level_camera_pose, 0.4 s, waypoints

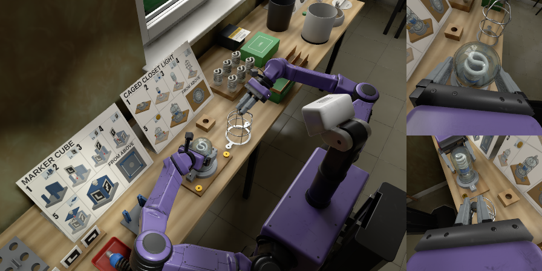R 147 977 918, -66 57 -49, -60 0 80, 17. L -10 1039 757, 40 58 71, 87 0 -49, 94. Base. Camera 1153, 0 78 63, 100 1 0
R537744480434557451440500580017 L497760439540558571587500451094 B500500500

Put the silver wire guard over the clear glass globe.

R533720475434557451440500580007 L490754422542557570586500449075
